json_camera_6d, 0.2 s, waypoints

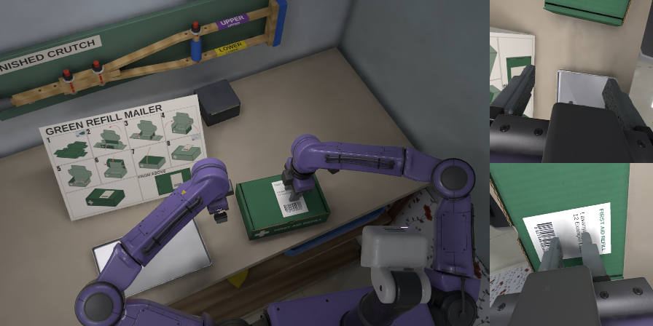R 136 83 1381, -12 53 84, -28 -83 48, 28. L -73 97 1242, 1 29 96, 27 92 -29, 94. Base. Camera 2110, 7 -51 -85
{"right": {"position": [0.136, 0.083, 1.381], "rotation": [-0.953, 0.179, -0.245, -0.279, -0.832, 0.480], "gripper": 0.028}, "left": {"position": [-0.073, 0.097, 1.242], "rotation": [0.963, -0.260, 0.068, 0.268, 0.920, -0.287], "gripper": 0.094}, "base": [0.000, 0.000, 0.000]}

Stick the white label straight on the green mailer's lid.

{"right": {"position": [0.140, 0.104, 1.382], "rotation": [-0.953, 0.179, -0.245, -0.280, -0.830, 0.482], "gripper": 0.028}, "left": {"position": [-0.073, 0.097, 1.243], "rotation": [0.963, -0.260, 0.069, 0.269, 0.919, -0.287], "gripper": 0.094}, "base": [0.000, 0.000, 0.000]}
